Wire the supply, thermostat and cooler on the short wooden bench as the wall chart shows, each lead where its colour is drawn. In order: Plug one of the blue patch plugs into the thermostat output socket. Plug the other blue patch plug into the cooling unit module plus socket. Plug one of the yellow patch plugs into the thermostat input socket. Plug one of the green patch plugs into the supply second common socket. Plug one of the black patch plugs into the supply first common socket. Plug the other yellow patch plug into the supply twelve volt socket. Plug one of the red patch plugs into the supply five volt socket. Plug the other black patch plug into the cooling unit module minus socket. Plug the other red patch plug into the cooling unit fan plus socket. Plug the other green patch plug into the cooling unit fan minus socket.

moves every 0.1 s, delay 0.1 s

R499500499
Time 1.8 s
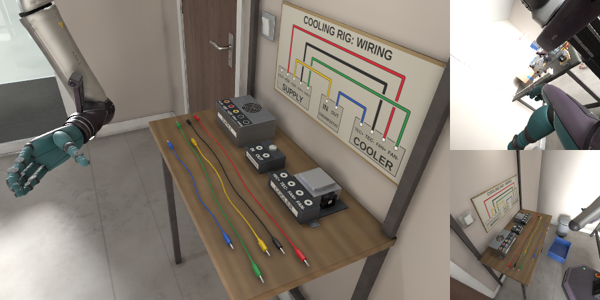C535 R420597370543502410410503457096t515488623i521606624m504606625r487607622l472604602e395516430

B503501500
B510503500
B521507500
B532511500
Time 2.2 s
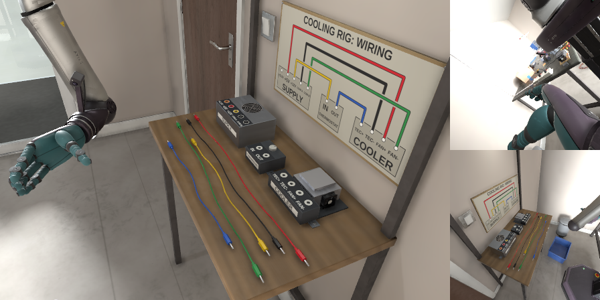C535 R423597372543502410410503457096t515488623i521606624m504606625r487607622l472604602e398516432

R502500500 B542514501
B550517501
B556519501
B561520500
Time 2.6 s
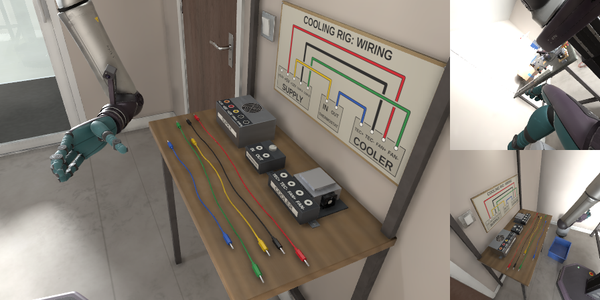C535 R438597381543502410410503457096t515488623i521606624m504606625r487607622l472604602e410516440

B563521500
B564521500
B562521501
B559520501
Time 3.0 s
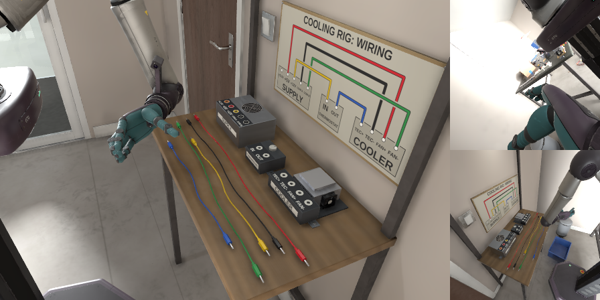C535 R464597398543502410410503457096t515488623i521606624m504606625r487607622l472604602e439516458

B554518501
B547516500
B539513500
B529510500
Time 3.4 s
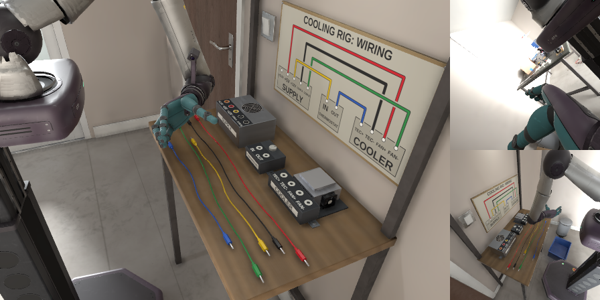C535 R482597410543502410410503457096t515488623i521606624m504606625r487607622l472604602e457516470

B519506501
hold
hold
hold
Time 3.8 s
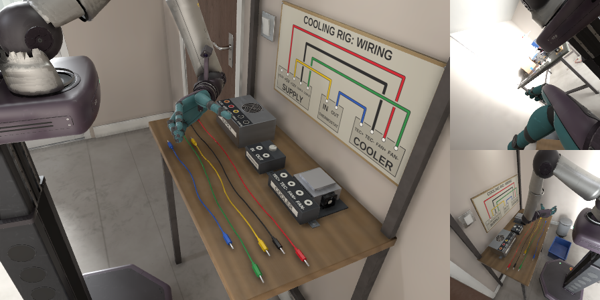C535 R486597412544502410410503457096t515488623i521606624m504606625r487607622l472604602e461515472

hold
hold
hold
hold
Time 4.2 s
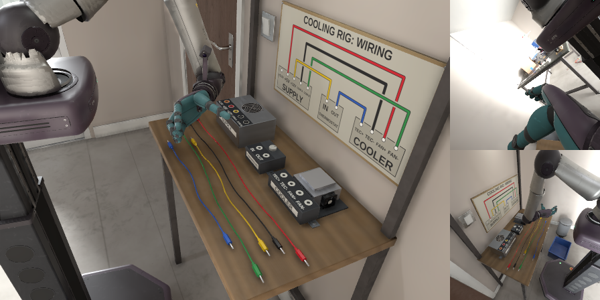C535 R486597412544502410410503456096t515488623i521606624m504606625r487607622l472604602e461516472

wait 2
R499504499e500505500
R499512499e500513500
R499521499e500522500
R500529499e501530501
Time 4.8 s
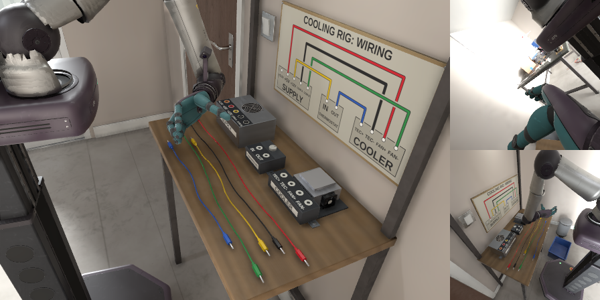C535 R486600412544502410410503456096t515488623i521606624m504606625r487607622l472604602e461519472

R500533498e502533501
R499532498e502532501
R499529498e501529500
R499527499e500528500
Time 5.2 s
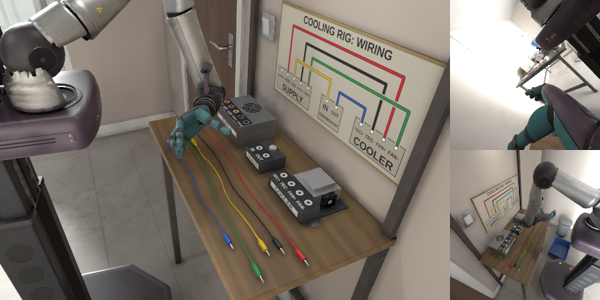C535 R486610412544502410410503456096t515488623i521606624m504606625r487607622l472604602e462530473

R499526499e500527500
R499522499e499523499
R499514499e498515499
hold
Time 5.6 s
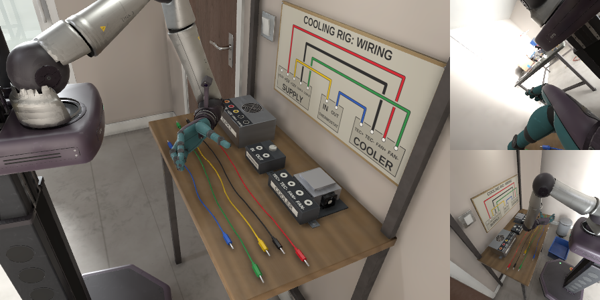C535 R486618413544502410410503457096t515488623i521606624m504606625r487607622l472604602e461537473

hold
hold
hold
hold
Ri499500500m500490500r500497501
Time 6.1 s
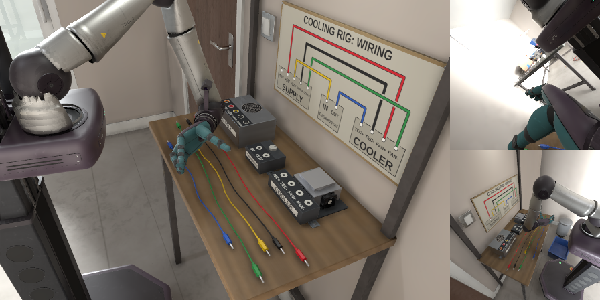C535 R486620413544502410410503456096t515488623i521606624m504606625r487607622l472604602e461538472

Ri497500500m500466493r500476499l501488505
Ri495500500m501446471r501442481l504457504
Ri495500500m502453457r502442455l507438480
Rm501476463r502466452l505453456
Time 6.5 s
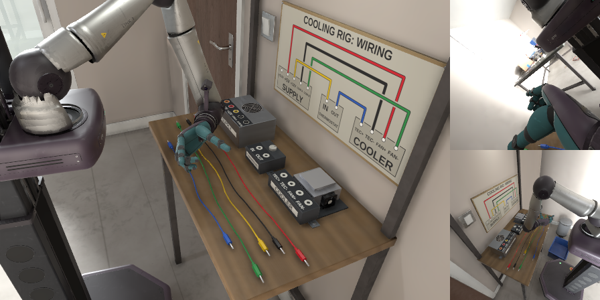C535 R486620413544502410410503456078t515488623i517605624m505557606r488559611l475571608e461538472

Rm501493482r501491470l502481458
Rm501498493l500499480
Rm500500495l500501493
Rm500500496r501500498
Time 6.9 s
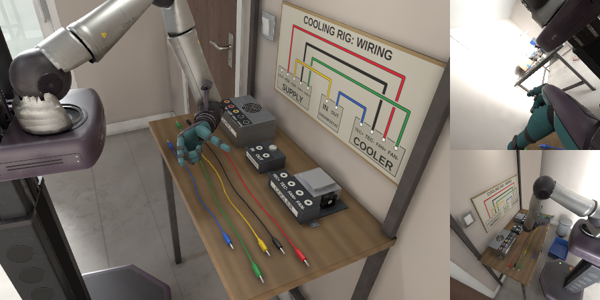C535 R486620413544502410410503456072t515488623i515605624m506543577r490539570l478538563e461538472

Rt500504502i500492502r500501496l501501498
R499500499503500498500t500512501i500483498
R498500500506500495500t500512501i500484497
R497500502511501491500t500511501i500488489
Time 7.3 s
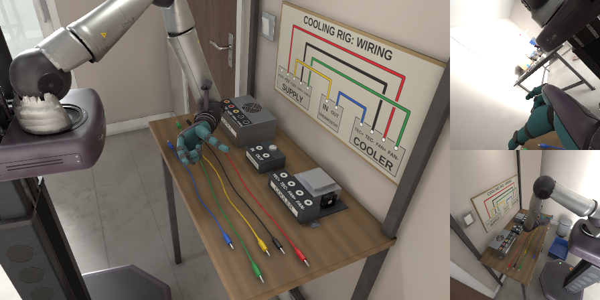C535 R486620413544503410410504456058t515495624i515591624m506543574r490540567l479539560e461538472

R494500504515501488500t500506499i501488485
R493500507518502485500t500503497i501489488
R491501508519502484500t500506492i501490494
R491501509519503484500t500511485i501491499
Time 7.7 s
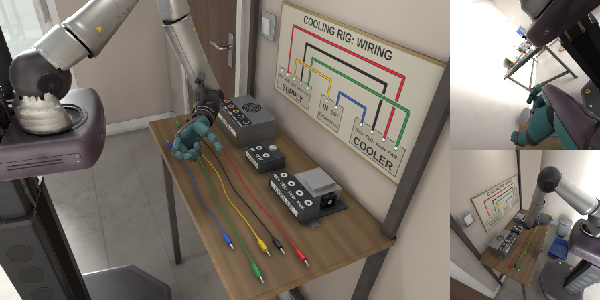C535 R484620415544513411412528461037t516506622i516574608m506543574r490540566l479539560e457527469

R491502509519503485500t501510485i501495500
R492502509519504485500t501510490i501495500
R492502509519504485500t501509496
R492502509519505485500t501510498i500498500
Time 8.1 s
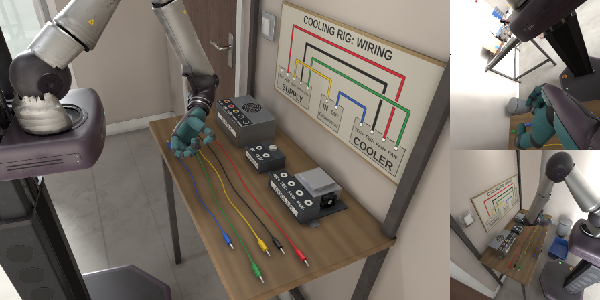C535 R482622419543524413418550473020t517520607i518567608m506543574r490540566l479539560e451517463

R492501509519505485500t500500499i500498499l500500499
R491502509519506485500t500504498i501493497m500500498r500500498l500500498
R491501509518506485500t500502500i500501500m500501500r501500500l500499500
R492502509518507485500t500503500i499502501m500500501
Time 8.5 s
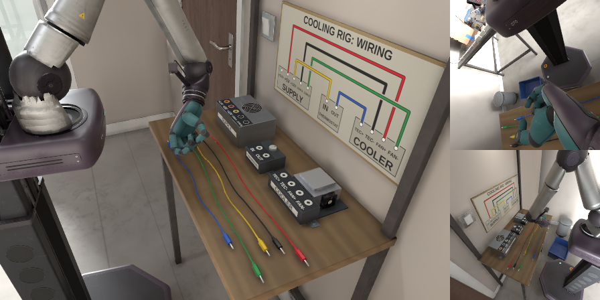C535 R479623422543533416426567488013t517525606i518562606m506543573r490540565l478539559e446510459

R492501509518508485500t500502500r500500501
R493502509518509486500
R493501509518510486500t501501500
R493502510518510487500
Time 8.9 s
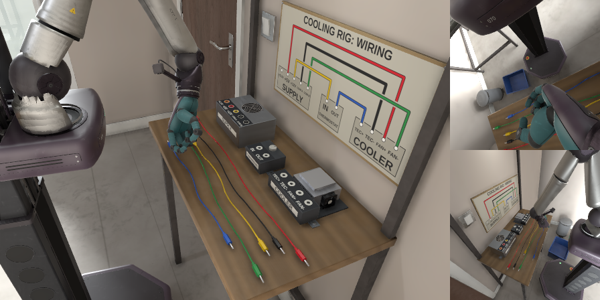C535 R477624425542542420439579509011t517528606i517566608m506543574r490540566l478538560e440503453

R493501510518511487500
R493502510518512488500
R493501509518512488500
R493501509518513489500
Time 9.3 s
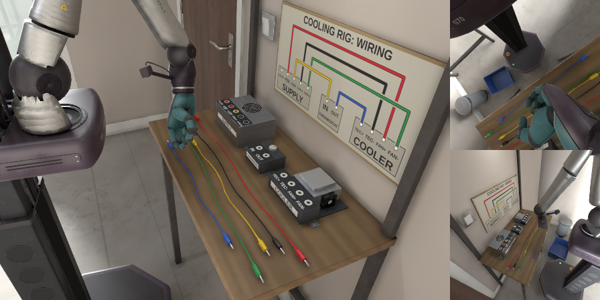C535 R475625430539553425457583536011t518528606i517566608m506543574r490540566l478539560e433497446

R493501509517514489500
R493501510517515491500
R494501510517515491500
R495501510517516492500
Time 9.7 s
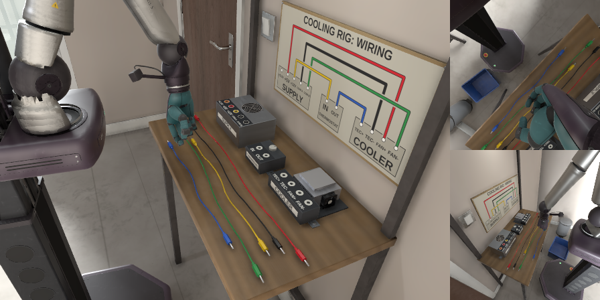C535 R473626433534562429472579555011t518528606i517566608m506543574r490540566l478539560e429494442

R495501509516517493500
R495501509516517494500
R495501510516518495500
R495501510516518496500
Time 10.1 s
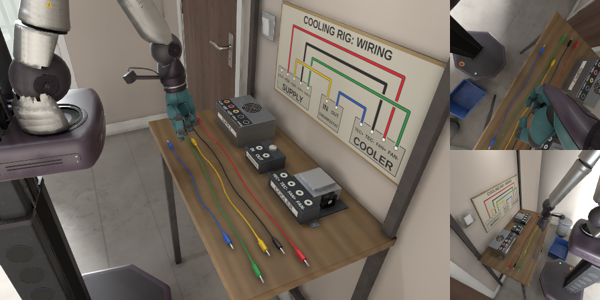C535 R471627437527572436491568572011t518528606i517566608m506543574r490540566l478539560e426492437

R495501510516519497500
R496501510515519499500
R496501509515519500500
R496501509515519501500
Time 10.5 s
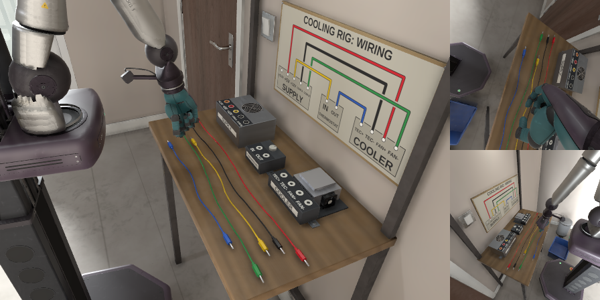C535 R469628442516582445510554583011t518528606i517566608m506543574r490540566l478539560e425491432

R496501509515519501500
R497501510515520502500
R496501510514520503500
R497501510514519504500
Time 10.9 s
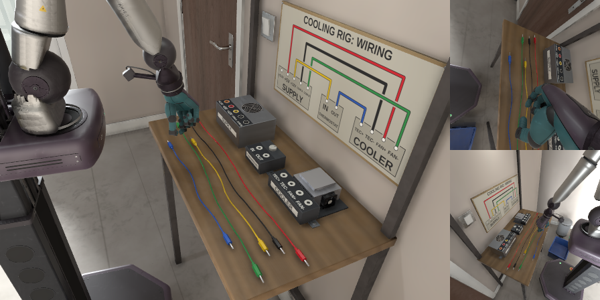C535 R467628446502591459532538587011t518528606i517566608m506543574r490540566l478539560e428491423

R497501510514519505500
R498501510514519506500
R497501510514519507500
R498501510514519507500
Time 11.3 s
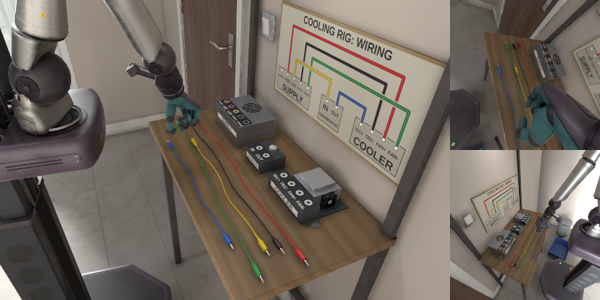C535 R466629450488596475549527583011t518528606i517566608m506543574r490540566l478539560e433492414

R497501509514519508500
R498501509514518509500
R498501509514518510500
R498502509514518510500
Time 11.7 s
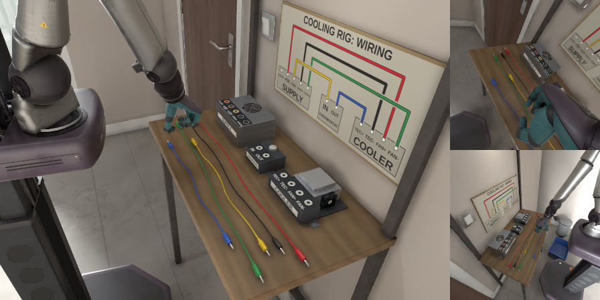C535 R465630455476597495564520574011t518528606i517566608m506543574r490540566l478539560e438496402

R498502508513517510500
R498501507511514508500
R499501505508511507500
R499500503505506504500
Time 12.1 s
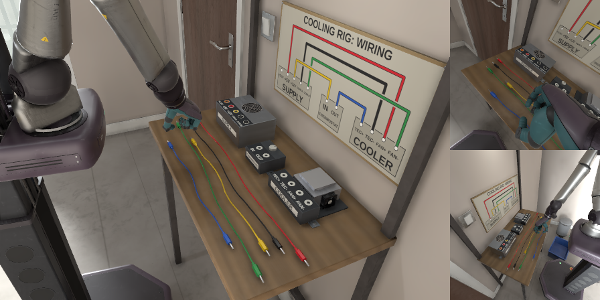C535 R465630458467593513574518565011t518528606i517566608m506543574r490540566l478539560e443503390

R499500502
hold
hold
hold
hold
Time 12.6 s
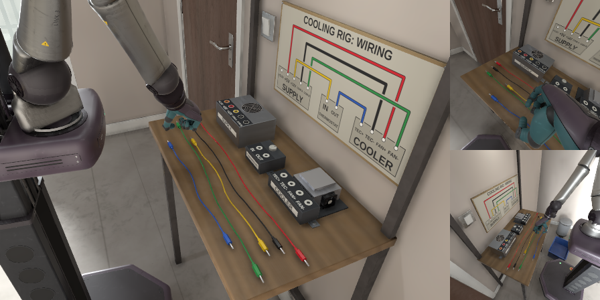C535 R464630459465592516575518563011t518528606i517566608m506543574r490540566l478539560e444504388

hold
R498500499
hold
hold
R498499499
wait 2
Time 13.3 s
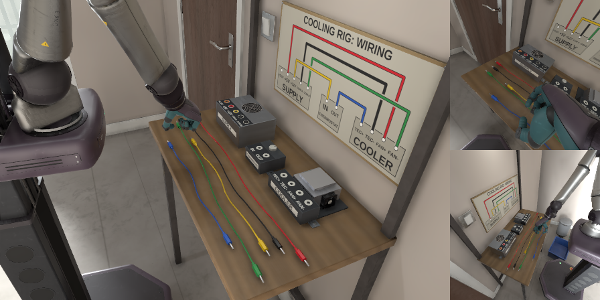C535 R464630458465593515575518563011t518528606i517566608m506543574r490540566l478539560e444504388

hold
R498503502501502499500
R496506506501504498500
R490516516502507496500
R486524527502508495500e553568466
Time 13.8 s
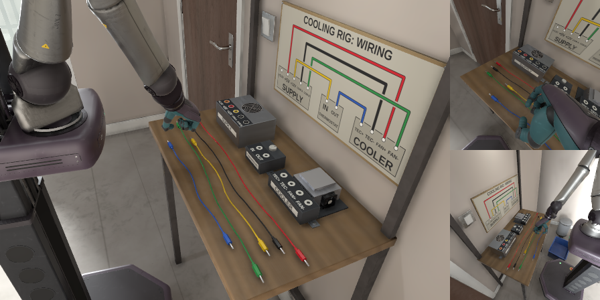C535 R464631459466593517577517562011t518528606i517566608m506543574r490540566l478539560e445506385

R482535537503510494500e572589483
R480542542504511493500e579594516
R480546542504511492500e575600535
R480546538504511492500e563601544
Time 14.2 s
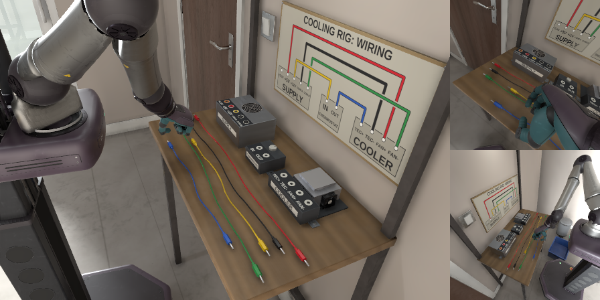C535 R459644472475594523584509553011t518528606i517566608m506543574r490540566l478539560e473540381

R484540529503510493500
R487533520502508495500
R492522512
R495513506501502498500
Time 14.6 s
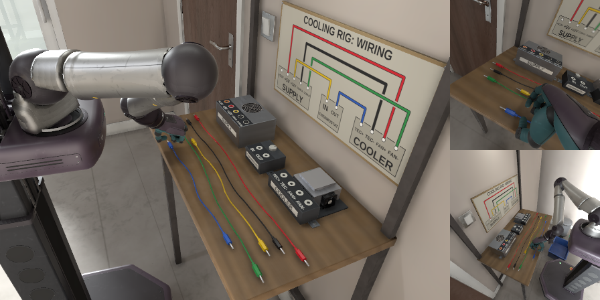C535 R454657482485595529590502544011t518528606i517566608m506543574r490540566l478539560e485565393

hold
hold
hold
R499508506500501500500
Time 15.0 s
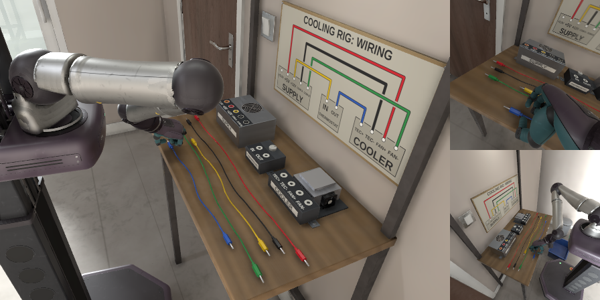C535 R454659483486595529590500543011t518528606i517566608m506543574r490540566l478539560e485568394

R499515511
R499520513e505525515
R500519510e502523510
R499515505e501518505
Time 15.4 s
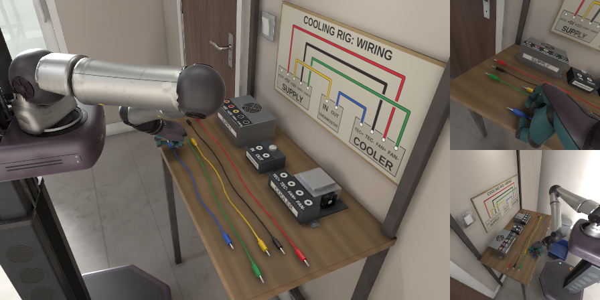C535 R454664486486595529591500542011t518528606i517566608m506543574r490540566l478539560e486575398

R499510501t500505500i501495500
R499507500
Ri501495500
Ri500495500
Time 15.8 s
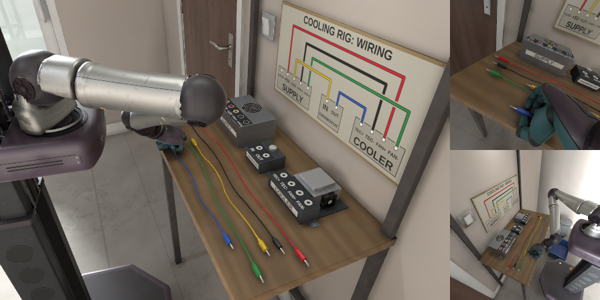C535 R454668487486595529591500542005t518532606i518561608m506543574r490540566l478539560e487578399

R499500499t500501500i500495500
R499500499t500502500i501495500
Rt500500499i500498499
Rt501504498i501496497m500500498r500500498l501501498
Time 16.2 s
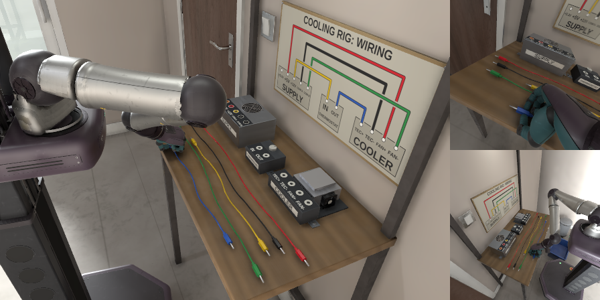C535 R454668487486595529591500542002t518533607i519558608m506543574r490540566l478539560e487578399

Rt501508496i501493495m500500497r500500497
Rt501508496m500500497r500500497l501500497
Ri501493497m500500497r500500497l501500497
Rt500504499i501495499m500500497r500500497
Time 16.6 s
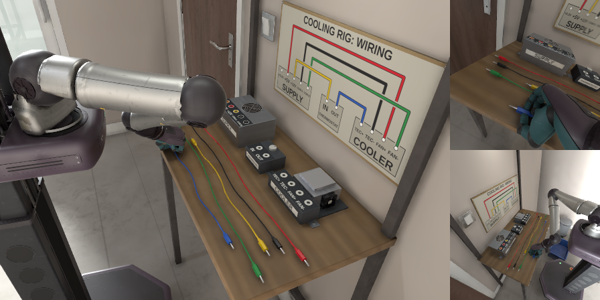C535 R454668487486595529591500542001t518534605i519557607m506543571r490540563l479539557e487578399

Rt500503499i501496499m500500497r500500497l500500498
R500499499t500505498i501494497m500500497r500500497l500500498
R500497499t500507497i501492496m500500497l500500498
R503489499499499498500t500508497i501491496m500500497r500501497l500501498
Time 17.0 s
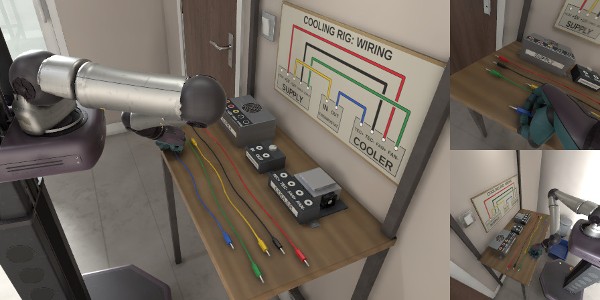C535 R454668487486595529591500542001t518534606i519557608m506543568r490540560l479539554e487578399

R506477498497498496500m500500497
R512468496494495492500m500501498l500501499
R518464494491492489500t502508496m500501498r500501499l500501499e497442508
R524465492489490486500e493439508
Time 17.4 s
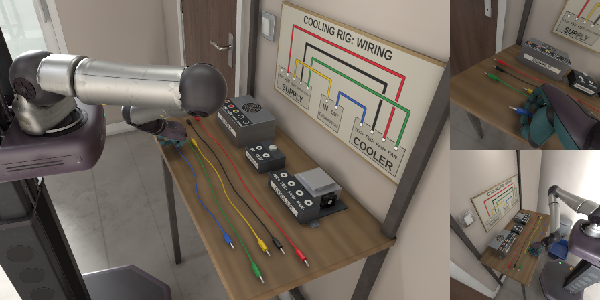C535 R456662487489596526590498544001t517534606i518556608m506544564r490541557l479540552e487570400

R530469490488489484500e489440506
R534476489487489484500t501508496m500501500r499501499l500501499e487445505
R538482488487489484500
R540486487487489484500
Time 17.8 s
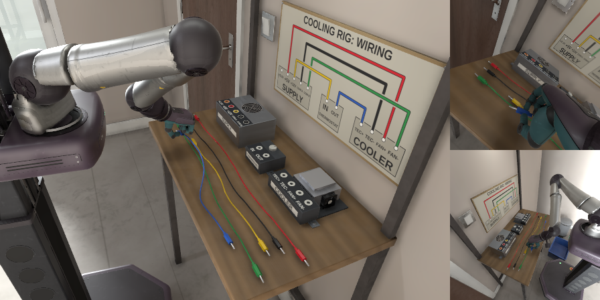C535 R467651482506599510582489557001t518534606i518556608m506545563r490542556l478542551e483546403

R541488486488489484500
R541489486488489484500
R541489486488489484500
R540490486488489483500t501509496i502491495r500501500e490478503
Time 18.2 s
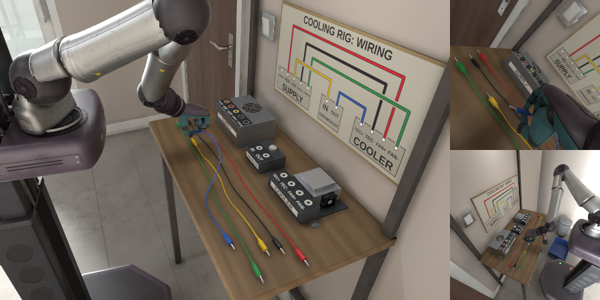C535 R480648478521598499572485567001t518534606i518556608m506545563r490542556l478542551e479537404

R540490486488489483500t501510495i502490494e491482502
R540490485487489483500t501511495i502489494e492486501
R541490485487489484500t501512494i502489493
R541490485487489484500t502513493i503487492
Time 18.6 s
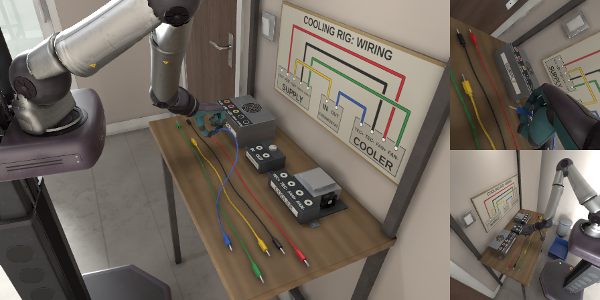C535 R497644472542590488558484580001t518534606i518556608m506545563r490543556l478542551e475528405

R541491485488489484500
R541491485488489483500t502514493
R541492485488489483500
R541494486488489484500t501515492i503486491e501502498
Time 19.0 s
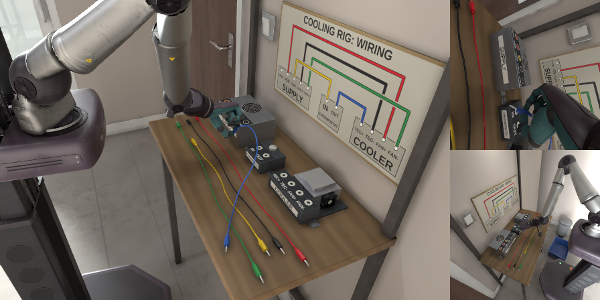C535 R510641468558580482546486588001t518535606i519556608m506545563r490543556l478542551e473526405

R542498486488489484500t502516491i504484489e504507497
R540503486488489484500t502517491e508513497
R537508487487489484500e511518499
R531510490489490485500t502517490
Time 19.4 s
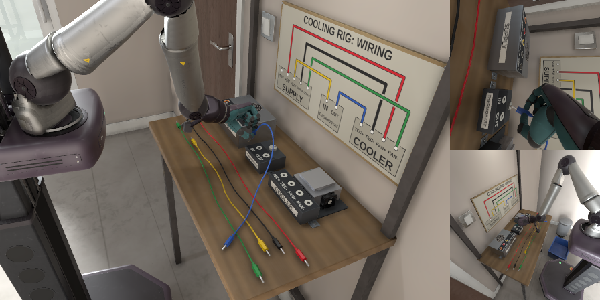C535 R524639463573565480532492594001t518535606i519556608m506545563r490543556l478542551e474527405

R523511493491493488500
R515509495495495492500
R508507498
R503505498
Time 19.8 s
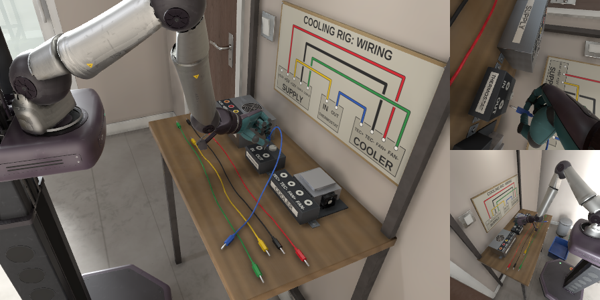C535 R534643460584551481522500598001t518535606i519556608m506545563r490543556l478542551e478534405

R501503499
hold
R499501500
hold
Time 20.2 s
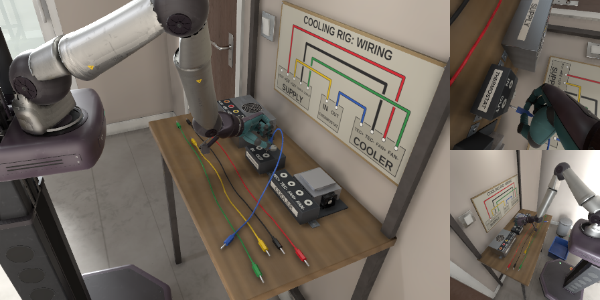C535 R535644460585550482521500598001t518535606i519556608m506545563r490543556l478542551e479535405

hold
hold
R499503499
R498507499
R499508499
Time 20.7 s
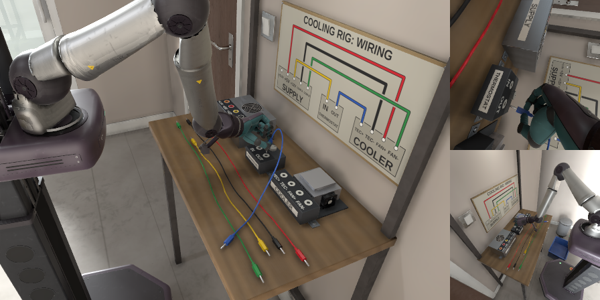C535 R535645460585550482521500598001t518535606i519556608m506545563r490543556l478542551e479537405

R499507500
R499505500
R499504500
R499503499
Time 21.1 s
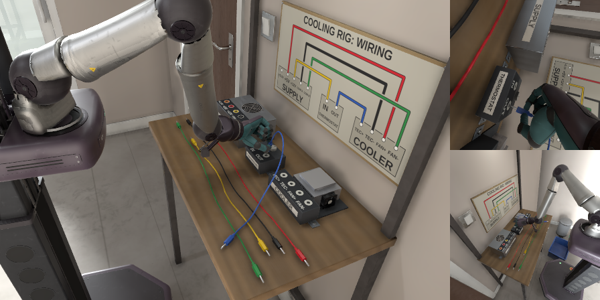C535 R535647460585550482521500598001t518535606i519556608m506545563r490543556l478542551e480539405

hold
R499501499
hold
hold
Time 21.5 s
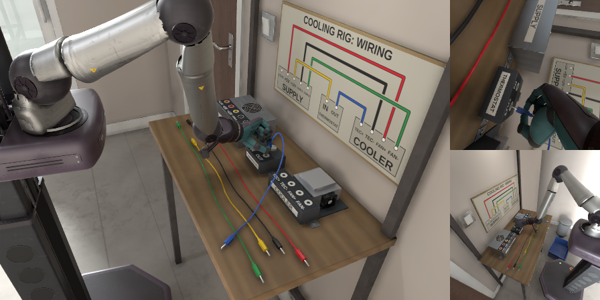C535 R535648460585550482521500598001t518535606i519556608m506545563r490543556l478542551e481539405

hold
hold
R496500500
R494501500
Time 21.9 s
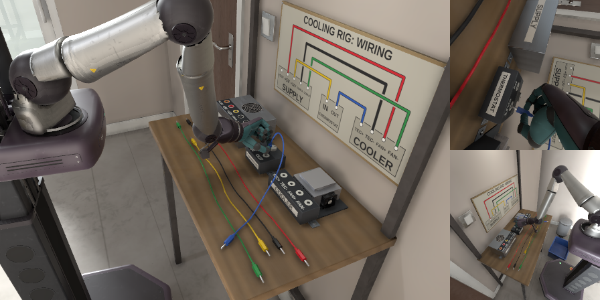C535 R535648460585550482521500598001t518535606i519556608m506545563r490543556l478542551e481539405

R493503500
R493505500
R494508500
R495510499
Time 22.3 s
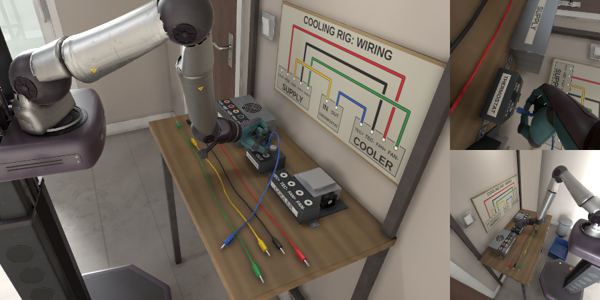C535 R534649460585550482522499598001t517535606i519556608m506545563r490543556l478542551e481540406

R496512498
R497510498
R497512497499500501500
R498512497
